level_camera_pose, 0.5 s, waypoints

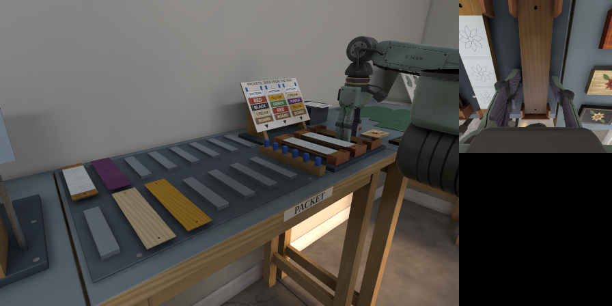R 373 238 775, 0 100 0, 80 0 60, 53. Base. Camera 260, 0 36 93, 100 1 0
R593559444500600500580500560053 B500500500

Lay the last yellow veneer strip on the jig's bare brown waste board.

R582550435
